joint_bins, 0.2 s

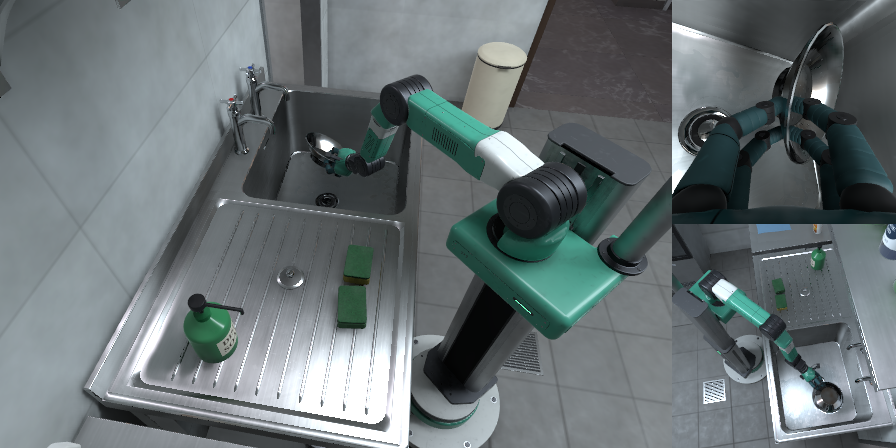R joints 92 84 80 -2 -39 40, 40 -710 155, 0 -81 -59, -63 -45 63, 0, tips 19 -4 146, 18 9 146, -18 8 145, -18 -5 145. Torso joints 910. Camera 691 207 1139, -38 -52 -76, -81 58 1

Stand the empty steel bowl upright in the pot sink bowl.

129 137 113 127 139 75 1 128 128 128 128 128 128 128 128 128 128 128 128 128
